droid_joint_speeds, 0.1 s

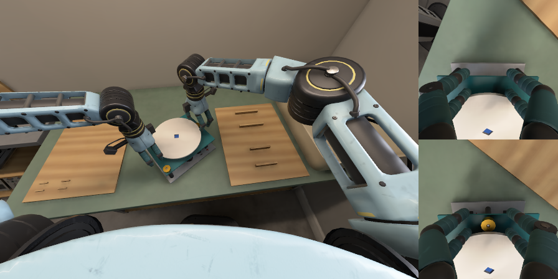R joints 99 -4 -108 62 -75 79 20, 502 64 907, 1 -2 -100, -72 -69 1, 56, tips 19 -36 131, 19 36 131, -19 37 131, -19 -36 131. L joints 119 65 -126 134 -87 76 109, 347 224 906, -1 1 -100, 72 70 0, 55, tips 19 35 131, 19 -36 131, -19 -37 131, -19 36 131. Torso joints 664. Base. Camera 124 5 1351, 55 2 -84, 4 -100 0

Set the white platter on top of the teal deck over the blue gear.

[0.00, 0.00, 0.00, 0.00, 0.00, 0.00, 0.00, 0.50, 0.000, 0.000, 0.000, 0.000, 0.000, 0.000, 0.000, 0.000, 0.000, 0.000, 0.000, 0.000, 0.00, 0.00, 0.00, 0.00, 0.00, 0.00, 0.00, 0.50, 0.000, 0.000, 0.000, 0.000, 0.000, 0.000, 0.000, 0.000, 0.000, 0.000, 0.000, 0.000, 0.000, 0.000, 0.000, 0.00]
